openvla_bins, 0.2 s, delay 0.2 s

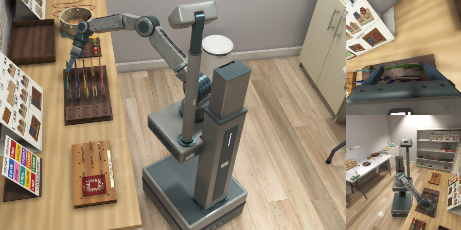R -544 -248 2156, -43 89 16, -18 -26 95, 110. Base. Camera 1458, 4 -70 -71

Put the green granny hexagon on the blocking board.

128 126 127 128 128 128 197 128 128 128
